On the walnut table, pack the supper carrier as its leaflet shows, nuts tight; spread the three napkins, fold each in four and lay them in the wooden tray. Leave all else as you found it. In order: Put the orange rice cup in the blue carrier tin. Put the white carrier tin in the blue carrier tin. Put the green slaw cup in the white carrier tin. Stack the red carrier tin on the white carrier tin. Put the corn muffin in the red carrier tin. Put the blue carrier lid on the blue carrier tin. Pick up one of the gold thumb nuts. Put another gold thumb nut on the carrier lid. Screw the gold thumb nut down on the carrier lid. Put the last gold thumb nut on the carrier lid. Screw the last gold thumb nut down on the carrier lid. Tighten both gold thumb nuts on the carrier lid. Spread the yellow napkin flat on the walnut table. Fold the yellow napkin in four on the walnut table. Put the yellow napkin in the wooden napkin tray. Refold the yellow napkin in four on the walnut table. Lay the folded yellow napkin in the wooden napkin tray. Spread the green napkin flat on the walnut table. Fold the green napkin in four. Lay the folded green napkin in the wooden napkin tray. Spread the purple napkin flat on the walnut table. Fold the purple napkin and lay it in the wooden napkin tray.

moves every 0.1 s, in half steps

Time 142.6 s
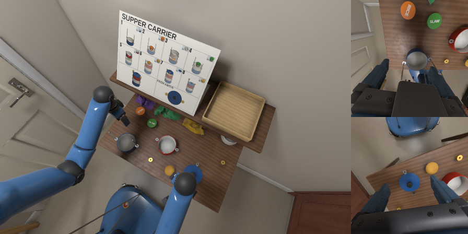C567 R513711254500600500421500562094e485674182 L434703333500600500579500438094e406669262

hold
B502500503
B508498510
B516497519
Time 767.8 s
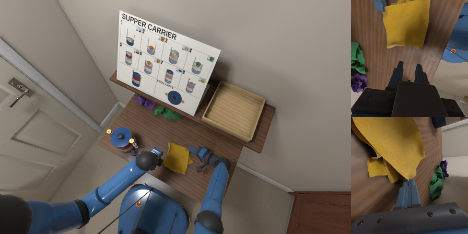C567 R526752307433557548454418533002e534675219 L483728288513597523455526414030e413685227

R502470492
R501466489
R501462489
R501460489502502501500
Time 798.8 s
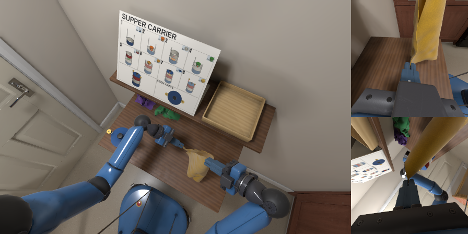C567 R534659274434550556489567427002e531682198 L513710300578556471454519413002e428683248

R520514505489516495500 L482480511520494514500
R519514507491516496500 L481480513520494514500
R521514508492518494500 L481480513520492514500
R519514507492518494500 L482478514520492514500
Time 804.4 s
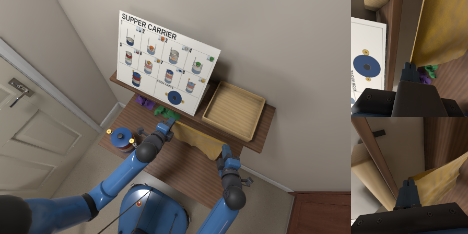C567 R561686294510548587477587455002e514685180 L502686325541550576477586455002e421685233

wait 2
R503498499 L499500502503498499500
R504496502503502499500 L498498504
R505492504505502498500 L499496506503500499500
R504492506505500498500 L503492508505500498500
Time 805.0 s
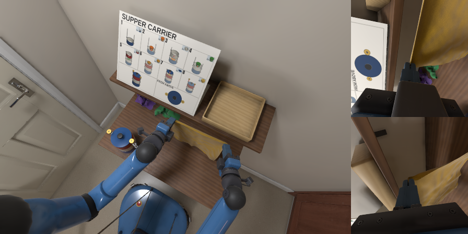C567 R561685295511546588478588457002e514685180 L502685325541548577478587457002e421685232

R506490507506500496500 L503492508506498496500
R507490508506502496500 L503492508506498496500
R506490507506502496500 L502492510506500496500
R504492506506500496500 L503494508506500496500
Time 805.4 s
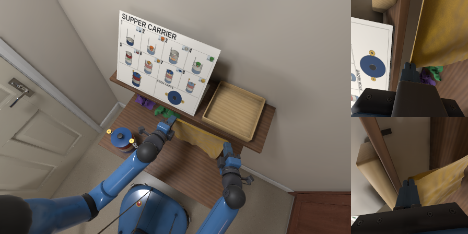C567 R562683297512542590480590461002e514685181 L503683327542543580480590461002e421685232

R503496504 L502498505
R504502502 L501504503
R502506501 L499508502
R501510498 L496512498497500501500
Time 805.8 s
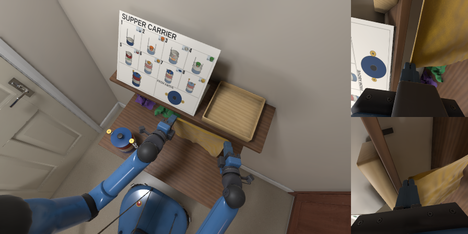C567 R562684298512540591481591462002e514685181 L503684328542542580481591463002e420685232

R498512495497502501500 L495514496
R499514493496502503500 L495516496496498503500
R496518489496500503500 L494520493495498502500
R493522486494500504500 L493524488494500504500
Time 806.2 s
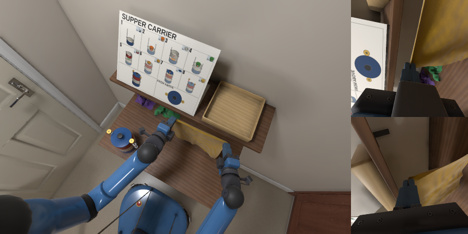C567 R562687296512542590480590460002e513685179 L503687327542544580480590461002e420685232

R491526481492502503500 L489530482491500505500
R490530478492502503500 L486532478491500505500
R487534472491502505500 L484534473492500503500
R484536468491502505500 L483536470492500503500
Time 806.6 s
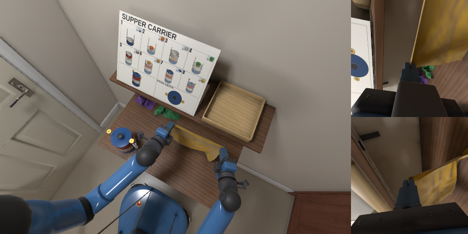C567 R559694292511548587477586455002e510685175 L500694322541550577477587456002e416685229

R483536466492504503500 L480538467491498505500
R484538464491504500500 L479540464491498505500
R482540463491504500500 L479542464492500503500
R482538463493504501500 L479542464494500504500
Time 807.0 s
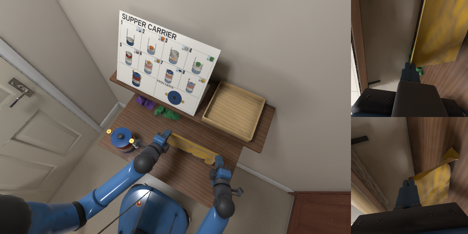C567 R555702284513554584475583450002e506684168 L496702314539555574475584451002e410685225

R482538463493506501500 L479542464493500506500
R482540463490506502500 L479540464491500505500
R482540463490504502500 L479542464491500505500
R482538463491504500500 L479542464491498505500
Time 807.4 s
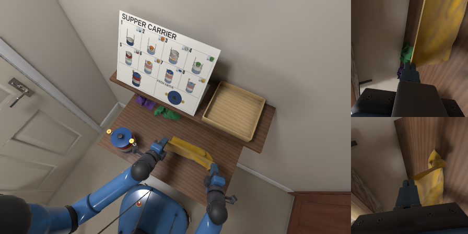C567 R551711276515559580473580446002e502682161 L492711306538560571472580447002e404684221

R482538463491504500500 L478540463491498505500
R483540461490504502500 L478540463492500503500
R482540463492506503500 L479542464492500503500
R482538463493506501500 L479542464491500505500
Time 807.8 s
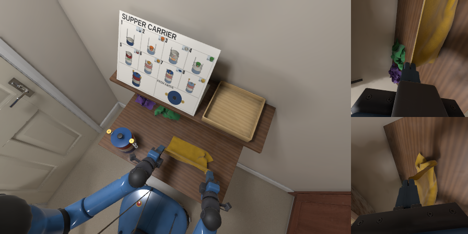C567 R547719268516564576471576442002e499680154 L488719299536564568471577443002e398682219

R482538463494504499500 L479540466
R483538466494504499500 L480540467495498502500
R485536466494506499500 L480538467496498503500
R485536466 L480538467496500503500
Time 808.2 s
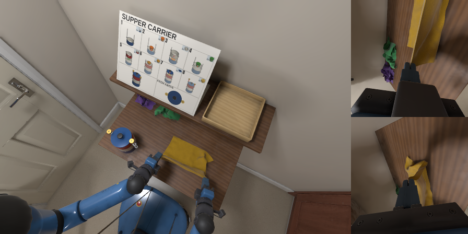C567 R543727261519567572469574440002e498677147 L484727291535567566469574441002e392681218

R485536466496504498500 L482538467496500503500
R485534466495506497500 L479538468
R485536466 L479538468
R484536468496504498500 L480538467496498503500
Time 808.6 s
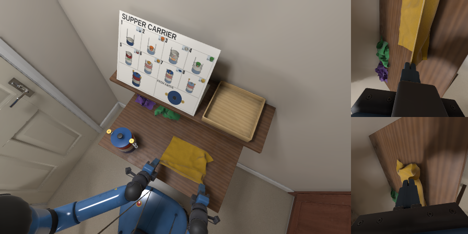C567 R540735254521568570469573439002e498674141 L481735284535568565469574440002e387679219

R485536466495506497500 L480538467495498502500
R485534466 L481536469
R485536466496504498500 L479538468496500503500
R485536466496506498500 L479538468
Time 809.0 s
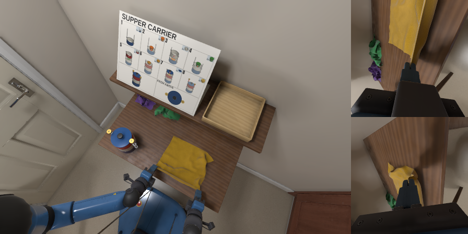C567 R536742247524570568468572438002e502672136 L477743277534569563468572438002e383678222

R486534469495506497500 L480536471
R489530473 L483532474
R490526478497504496500 L486528478497498501500
R493524481497506496500 L488524483
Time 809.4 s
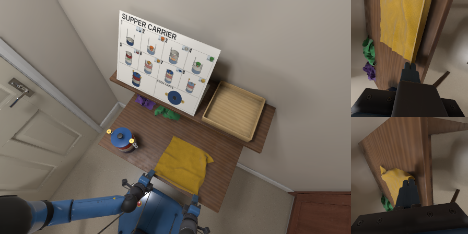C567 R533749241528571565468571437002e509671132 L474749272534570563468572438002e381677227

R496520485497506496500 L489522486
R495518487497504496500 L490520489
R496518489497504496500 L490520489
R496516489 L490520489
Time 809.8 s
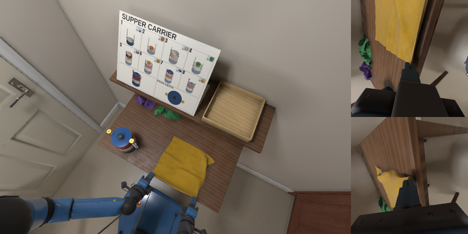C567 R531753238531571564468571437002e518671132 L473753269534570563468571438002e381677230

R498512490498504499500 L493514492
R500508491
R502506496498502499500 L496504500
hold
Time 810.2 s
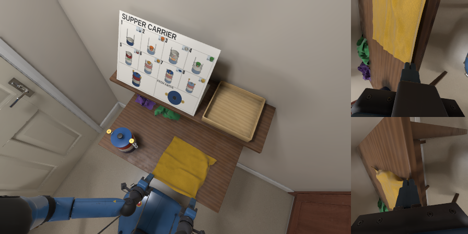C567 R531755237532571563468571437002e521671133 L473755268534570563468571438002e382677231

L496502500
hold
hold
hold
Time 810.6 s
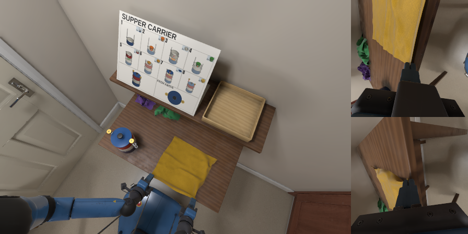C567 R531755237532571563468571437002e521671133 L472755268534570563468571438002e381677231

hold
hold
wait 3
R502502496498502499510 L496502500498500504510
R502502496497502501506 L496502500496500503506
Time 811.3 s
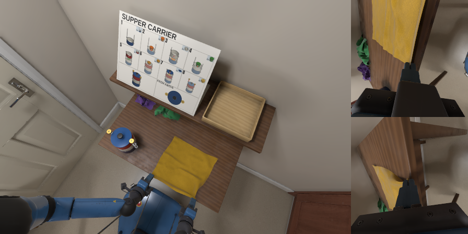C567 R531755237533571563468571437002e521671133 L472755268534571562467571437002e381677230

R502502496496500503509 L496502500496498503509
hold
R498500499497502501505 L499500497497498501509
R498498499495502502500 L499500497496500503500
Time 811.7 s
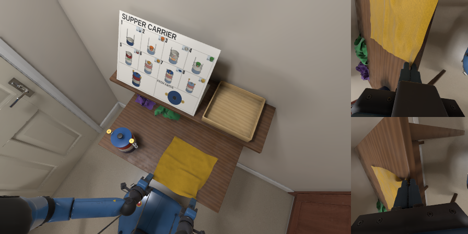C567 R531755236532572561467569436013e520671133 L472755267532572561467569436006e381677230

R501498498495500502500 L498500499494500504509
R502498496494500504500 L496500498494500504500
R501498494491500505503 L495498497492500503500
R502496492489500504500 L493496497489500504500
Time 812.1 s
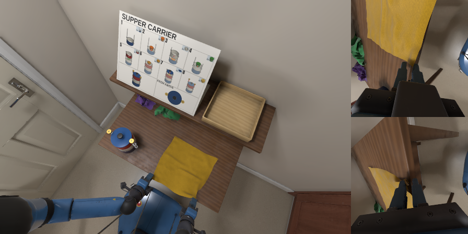C567 R531755236530576557465565432017e517671132 L471755267531576558465565433015e381677228

R500496491489500506500 L491496496488500507500
R501494487486500507500 L489494495487500509503
R502492486485500508500 L487492494485500508500
R501492487485500508500 L486492491486500507500
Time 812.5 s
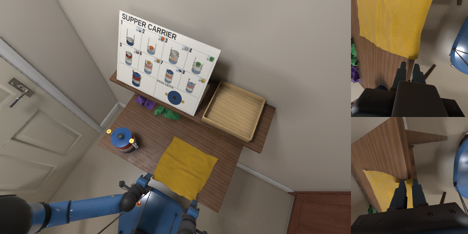C567 R531754233526583549462556426017e511671132 L469754266526583549462556426018e380677224

R500492487485500508503 L488492492486500507500
R501492487485500508500 L487492494485500508500
R501490487485500508506 L489490495485500508504
R502486492486500507500 L493486497485500508500
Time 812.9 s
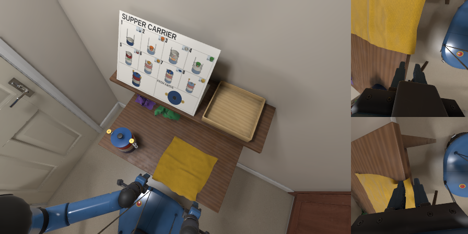C567 R532752230521589541459546421022e505671134 L466752265522589541459546421022e380676220

R502480496486500507503 L496480500485500508503
R504474500486500507500 L499474502486500507500
R504472502488500507503 L500472504486500507504
R503472504488500507500 L500472504488500507500
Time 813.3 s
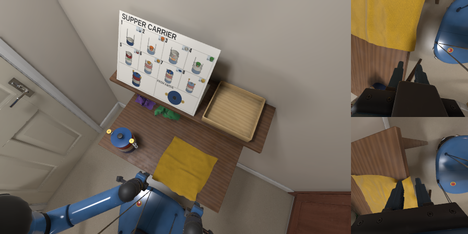C567 R532746230516594530457534416029e502673137 L466746265516594529457534416029e384677216

R503474504488500507500 L500474504489500506500
R503480504489502504500 L501480503491500505500
R502488501492500503500 L501488503494500504500
hold
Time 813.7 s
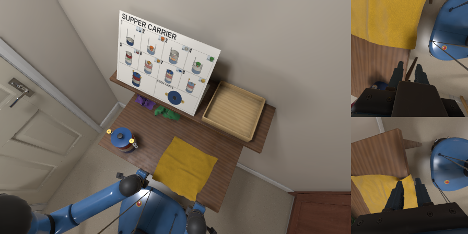C567 R533742230512597523456526414029e502675141 L466742265513597523455526414029e388679215

R502498501500500500500 L500498500
hold
hold
R502500505 L502500505
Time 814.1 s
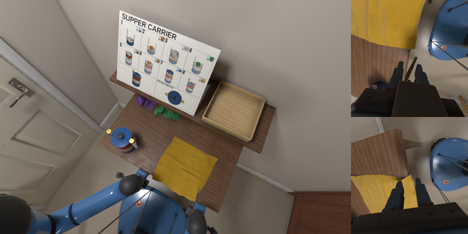C567 R533742230512597523456526414029e502675142 L466742265512597523455526414029e388679215

R504502511499500502505 L507502510497500501505
R509504518496500503500 L514504518495500502500
R514504526494500504510 L520504523494500504510
R516506536491500505500 L526506530492500503500
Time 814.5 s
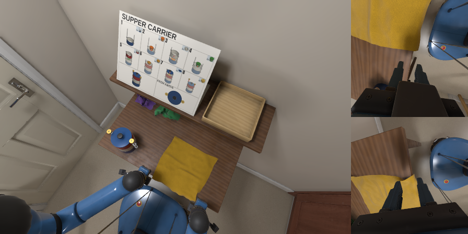C567 R535742234510597520455523414039e503678147 L468743269511597520455522414030e394681216

R520508542490500507506 L530508536489500504514
R523508546490500507500 L532508541489500504500
R523508546490500507505 L533506542489500504505
R524508544490500507500 L532506539489500504500
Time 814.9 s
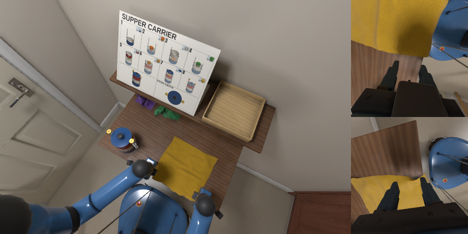C567 R539744243506599514454515412050e507683162 L474744276509599513454515412049e407684222

R522506543490500507505 L532506539489500504505
R521506545492500507500 L532508539489500504500
R521508545492500507505 L532508539489500504505
R521510541490500507500 L530508536491500505500
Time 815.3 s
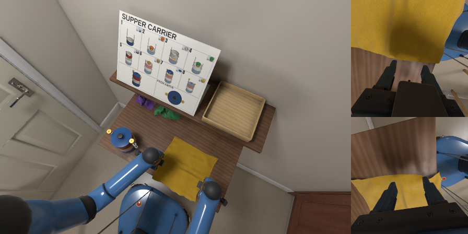C567 R544746254500600506454506412060e512685177 L482746286506600503454505411059e419685232

R519510535491500505500 L527510532492500503500
R513514528 L519514525495500502500
R509516519496500503500 L514516518497500501500
R506518511 L508518511
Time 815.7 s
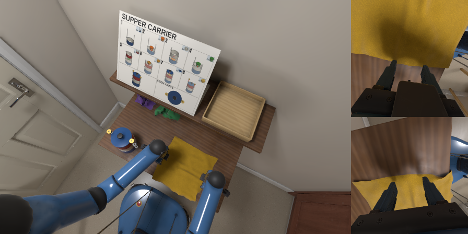C567 R547750260497600501454500411060e517685187 L487750292503600498454500411059e427685239

R505520509 L506520507500500500500
R502524505 L505524504
R502522505 L505522504
R504520506 L505518504
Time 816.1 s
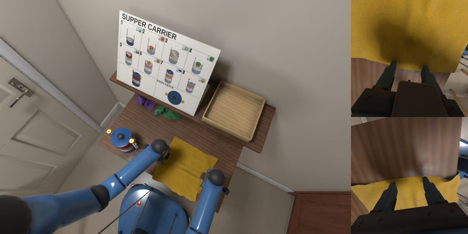C567 R548755262497600501454499411060e518685189 L488755293503600498454500411059e429684240

R502514505 L503514504
R501510503 L501510503
R500506500 L501506503
R500502500
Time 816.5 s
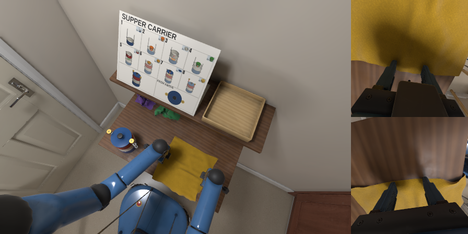C567 R549757263497600501454499411060e518685190 L489757294503600498454500411059e430684241

hold
hold
R500500500 L501502498
R500502500 L501506498
L500506500
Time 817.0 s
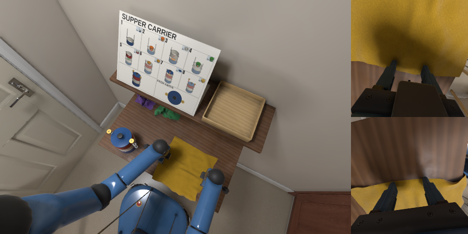C567 R549758263497600501454499411060e518685190 L489758294503600498454500411059e430684241

R500502500 L500506500
L500508500
R500504500
R500504500500500500493 L498506499500500500493
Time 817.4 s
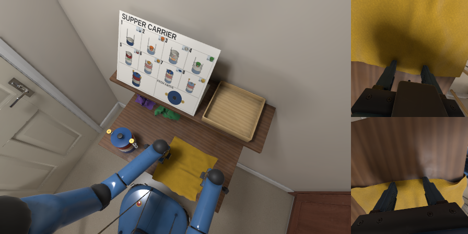C567 R549758263497600501454500411060e518685190 L489758294503600499454500411059e430684242

R500504500
hold
R500506500499500502504
R500506500499500502507 L500508500
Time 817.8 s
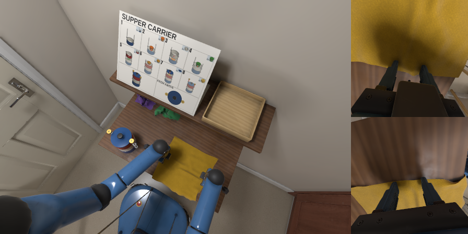C567 R549758263497600502454500411053e518685190 L489758294503600499454500411053e430684242

R500504500500500500490
R500506500500500500497 L500506500
R500506500499500502507
hold
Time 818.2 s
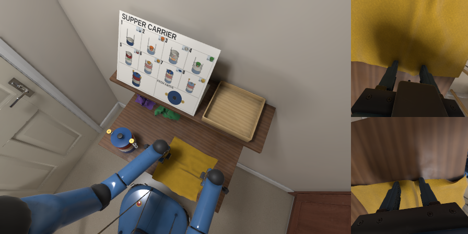C567 R549758263497600502454500411043e518685190 L489758294503600499454500411053e430684242

R500504500
L500508500
hold
R500504500498500499493 L500506500498500499493
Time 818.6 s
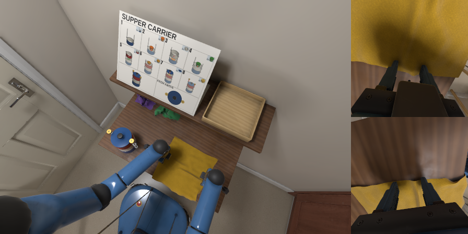C567 R549758263497600502454500411052e518685190 L489758294503600499454500411053e430684242

hold
R500504500499500502500
hold
R499506497 L500508500500500500497
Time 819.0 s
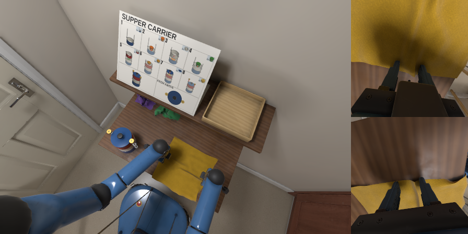C567 R549758263497600502454500411045e518685190 L489758294503600498454500411044e430684242

hold
R499506497500500500493 L498508499498500499493
hold
R500506500497500501497 L500506500500500500500
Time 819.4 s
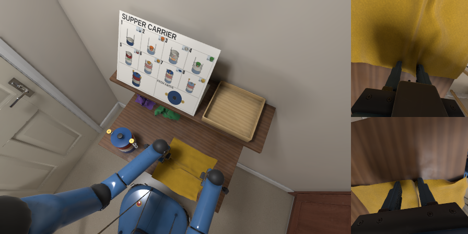C567 R549758263498600502454501411036e518685190 L489758294503600498454500411037e430684242

hold
L500508500
hold
R500506500499500502493 L498508499500500500493
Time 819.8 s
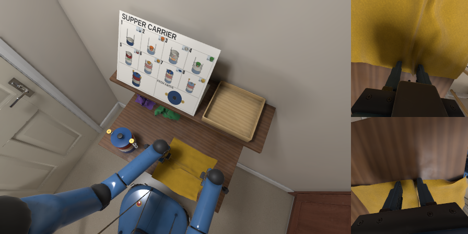C567 R549758263498600501454500411035e518685190 L489758294503600499454500411037e430684242

hold
hold
hold
L500508500
hold
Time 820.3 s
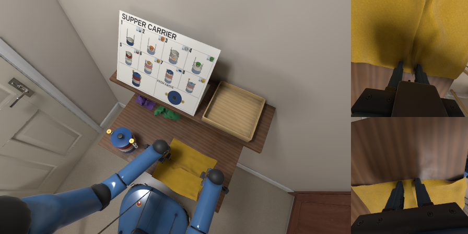C567 R549758263497600501454500411028e518685191 L489758294503600499454500411030e430684242

R499506497500500500493 L500508500498500499493
hold
L498508499500500500497
R498506499499500502504
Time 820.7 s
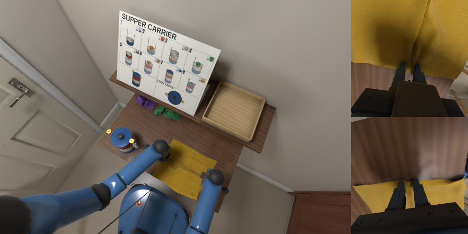C567 R549758263498600502454501411022e518685190 L489758294503600499454500411021e430684242

hold
hold
R500506500499500502493 L500508500498500499493
hold
hold
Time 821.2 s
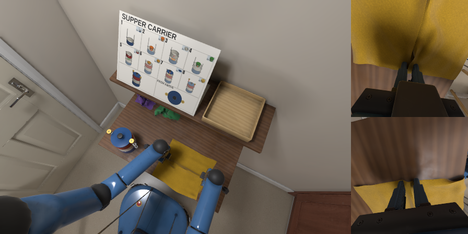C567 R549758263497600502454500411022e518685190 L489758294503600498454500411015e430684242

R500506500497500501504
hold
hold
R499506497500500500494 L498508499500500500494
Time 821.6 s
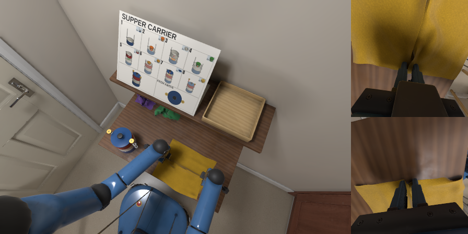C567 R549758263497600501454500411016e518685191 L489758294503600498454500411015e430684242

hold
hold
L498508499500500500504
R500506500499500502497
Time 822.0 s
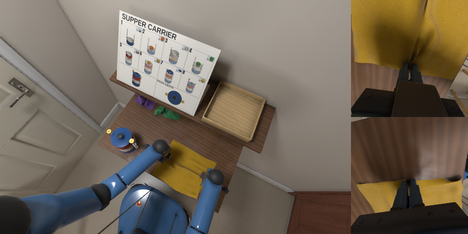C567 R549758263498600502454500411009e518685190 L489758294503600499454500411008e430684242

L500508500498500499497
R498506499499500502497
L500508500500500500500
L500508500500500500504
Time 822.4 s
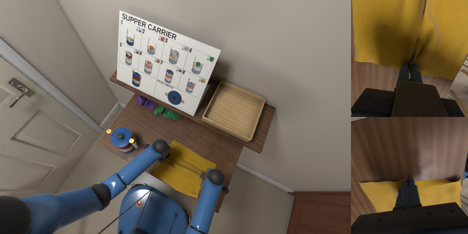C567 R548758263497600502454500411002e518685190 L489758294504600498454500411009e430684242

R501506498 L498508499500500500504
R501506498498500499497 L497508501500500500504
hold
hold
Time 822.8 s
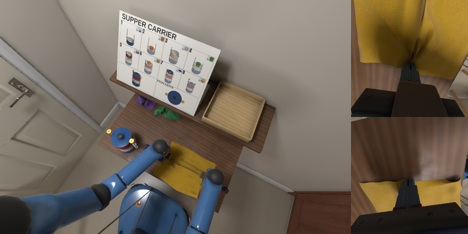C567 R549758263498600501454500411002e518685190 L489758294504600498454500411003e430684242

R500508500499500502504
hold
R501506498 L500510500
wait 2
R500508500
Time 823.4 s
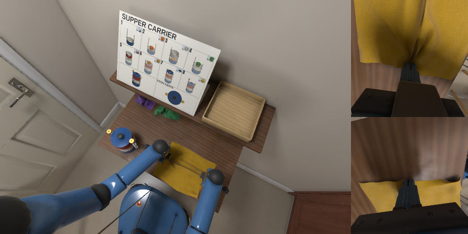C567 R549758263497600501454500411002e518685190 L489758294504600499454500411002e430684242

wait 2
R500504500 L497506501
R500500500 L497500501
R501492498500502500500 L497492501
R501482498 L498482499
